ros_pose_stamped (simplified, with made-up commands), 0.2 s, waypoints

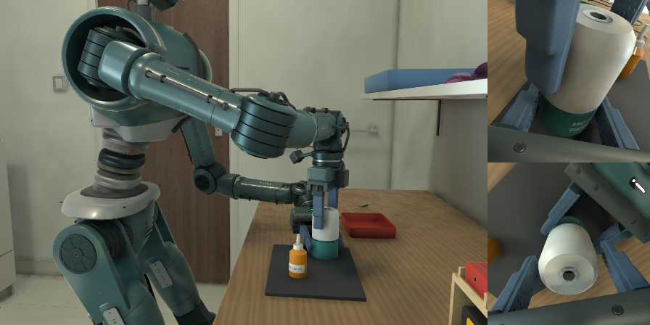R 446 -36 872, 0 0 -100, 42 91 0, 70. L 446 -37 812, 21 -92 -34, -97 -23 0, 57. Base. Camera 376 -945 1129, -12 98 -14, 99 12 0
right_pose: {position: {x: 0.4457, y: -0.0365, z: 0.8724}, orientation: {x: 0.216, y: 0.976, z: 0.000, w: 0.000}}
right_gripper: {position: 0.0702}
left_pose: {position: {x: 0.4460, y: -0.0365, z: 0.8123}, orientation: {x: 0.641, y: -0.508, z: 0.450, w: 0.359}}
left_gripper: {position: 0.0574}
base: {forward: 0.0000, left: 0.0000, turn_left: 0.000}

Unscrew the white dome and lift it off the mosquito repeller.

right_pose: {position: {x: 0.4467, y: -0.0364, z: 0.8735}, orientation: {x: 0.216, y: 0.976, z: 0.000, w: 0.000}}
right_gripper: {position: 0.0302}
left_pose: {position: {x: 0.4461, y: -0.0365, z: 0.8123}, orientation: {x: 0.641, y: -0.508, z: 0.451, w: 0.358}}
left_gripper: {position: 0.0475}
base: {forward: -0.0001, left: -0.0002, turn_left: 0.000}
